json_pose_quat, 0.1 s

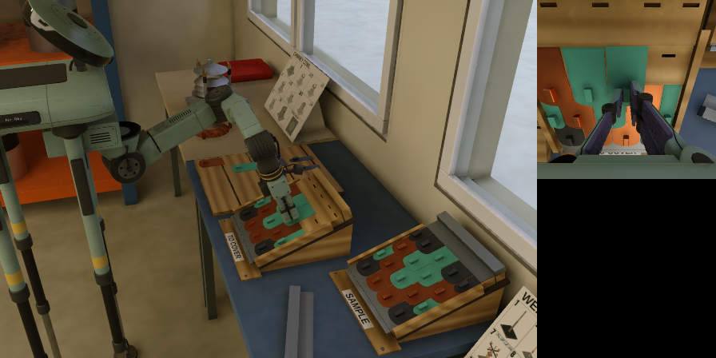R 647 -335 97, 34 -2 -94, -6 -100 0, 11. Base. Camera 169 -1491 942, 29 81 -50, 94 -34 0
{"arm": {"position": [0.647, -0.335, 0.097], "rotation": [0.005, 0.985, -0.029, 0.172], "gripper": 0.011}, "base": [0.000, 0.000, 0.000]}

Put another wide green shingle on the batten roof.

{"arm": {"rotation": [0.005, 0.984, -0.029, 0.173], "gripper": 0.026}}
